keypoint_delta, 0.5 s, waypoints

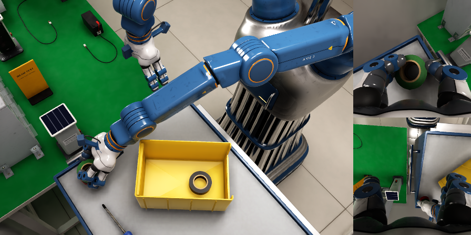R -87 761 566, 0 100 0, 61 0 -79, 115, tips 0 -72 116, 15 70 117, -15 70 117. L -239 902 331, -68 67 -30, -26 17 95, 42, tips 0 34 115, 15 -20 114, -15 -42 118. Camera 1913, 0 88 47, 100 0 0

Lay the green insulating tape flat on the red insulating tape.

R500500500 L499506499503497486496502515t500494498i500499500m502511498
